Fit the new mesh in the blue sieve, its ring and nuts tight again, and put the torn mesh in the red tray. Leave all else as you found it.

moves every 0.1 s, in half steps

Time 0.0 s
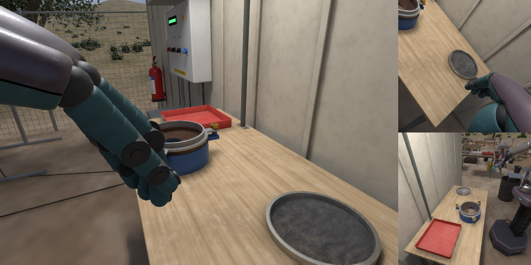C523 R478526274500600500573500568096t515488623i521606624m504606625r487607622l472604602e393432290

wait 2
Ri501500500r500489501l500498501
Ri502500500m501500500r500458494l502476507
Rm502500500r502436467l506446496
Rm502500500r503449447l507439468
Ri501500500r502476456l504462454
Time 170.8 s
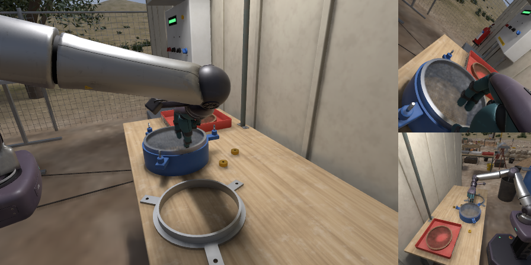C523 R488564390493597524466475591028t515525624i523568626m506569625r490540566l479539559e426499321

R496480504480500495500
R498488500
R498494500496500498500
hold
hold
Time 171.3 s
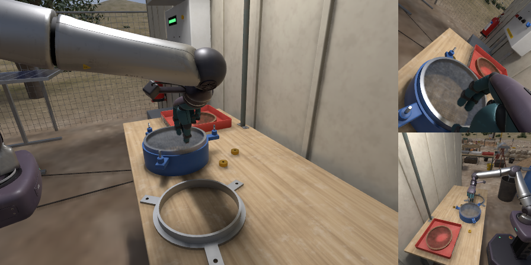C523 R488562390495599515466484593028t515525624i523568626m506569625r490540566l479539559e425495325

hold
R498478500
R498462498
R499464486498504500500
R502486468496510500500
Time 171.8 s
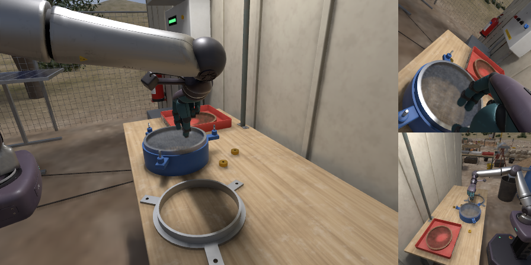C523 R488557389496599515466484593028t515525624i523568626m506569625r490540566l479539559e423493325

R509518438492518498500
R514540411490526498500
R518558389486530497500
R520564379486534497500
R520568377486534499500
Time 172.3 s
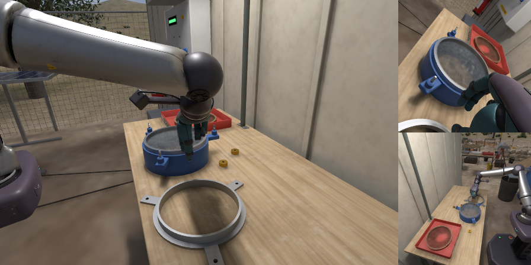C523 R492567369499600508485492599028t515525624i523568626m506569625r490540566l479539559e418492320

R520568381486534499500
R517558395486530499500
R514546417490524500500
R506528450494514500500
hold
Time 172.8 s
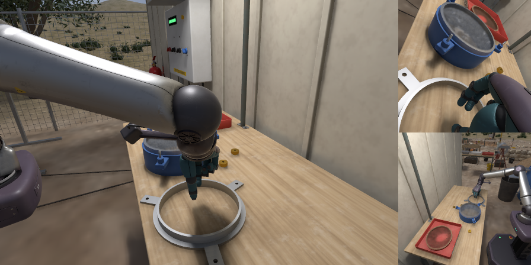C523 R495578350500600501503499600028t515525624i523568626m506569625r490540566l479539559e416495315

R498502494
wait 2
Rt500498500i501504500
Rt500484502i501520500m500511501r500499505l500500501
Rt499463498i500539494m500527499r498509529l500500515
Rt500449487i498547487m499550489r496544548l497520540
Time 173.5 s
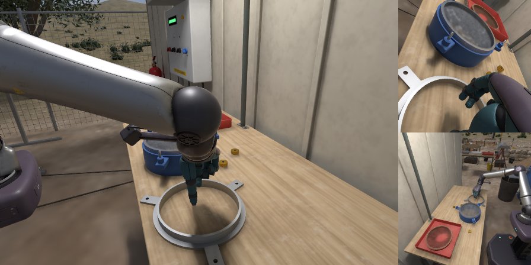C523 R495578350500600500503500600059t515510626i524588625m506580626r490540575l479538563e416495314

Rt500455482i497539484m498546486r494581535l492562539
Rt499472484i498525486m498534484r498580509l490584509
Rt500489491m499516490r502544494l494563488
Rt501496495r503518492l498530480
Rt501499498r502507496l500509490
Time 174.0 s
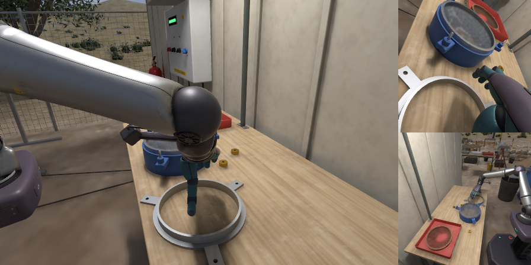C523 R495578350500600500503500600096t515464607i522629607m504630609r487625608l469621588e416495314

Rt500504504i500495505m500495505r501499503l502497503
R498498500498502500500i500495504m500495504r500496504l502495505
R498498500498504500500t500504504i500494504m500495504r500495504l501495505
Rt500504503i500494504m500494504r500495503l500499501
R498510502500504498500
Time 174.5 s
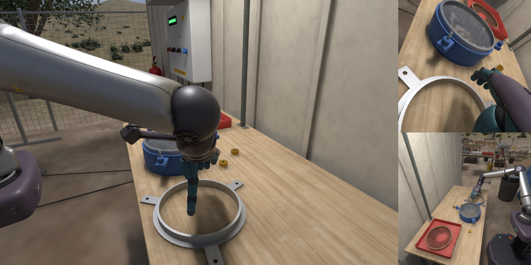C523 R495578350500600500504500600096t515469612i521623612m504624613r488624610l472616594e416494315

R498528500500500498500t500503502r500498502
R498548500500498498500t500502502i500501500m500501500
R498558500500496500500t500507504i499496502m500498501
R498558500t500501500i500500501m500500501
R496552500t500507503i500495502m500497501
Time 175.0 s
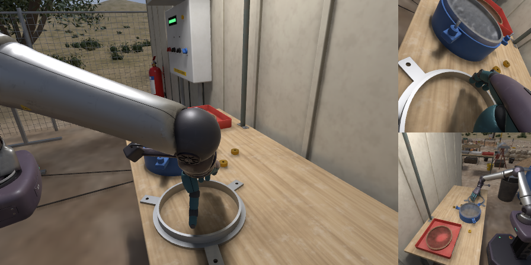C523 R495587350500600500504500600096t515475616i521619616m504620616r488622612l472616593e419498313

R496538500t500498498i500502499m500501500
Rt500498499
Ri500503499
hold
hold
R498500500t500492493i500509492m500509492r500509492l498507493
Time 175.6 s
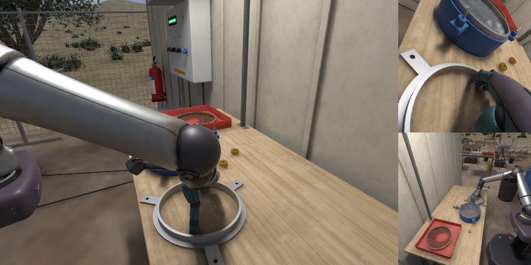C523 R495592350500600500503500600096t515473614i521621615m504621616r488622612l472617593e420500312

R498502500t500490492
R498504502
Rt500495495l499504495
R498502502t501494494i500502498m499504497r499504497
Rt501493493r499505497
